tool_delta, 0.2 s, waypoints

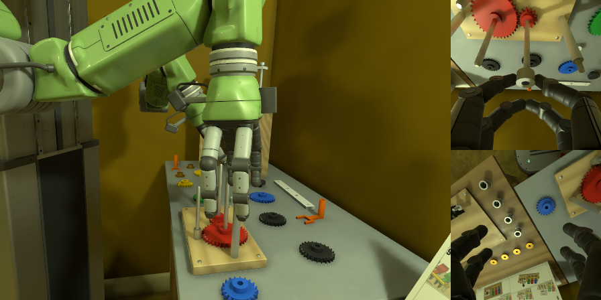R 22 122 336, 9 100 -2, 24 0 97, 100, tips 18 -58 146, 18 58 146, -18 58 146, -18 -58 146. L 10 129 628, 56 82 14, -25 0 97, 18, tips 19 16 146, 18 -18 146, -18 -6 142, -18 6 142. Base. Camera 335, 1 20 98, 100 -5 0

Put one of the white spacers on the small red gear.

R500500500500500500501t500500500i500500501m500500501r500500501 L503501504500500500485t500490496i500515495m500504498r500496498 B500500500
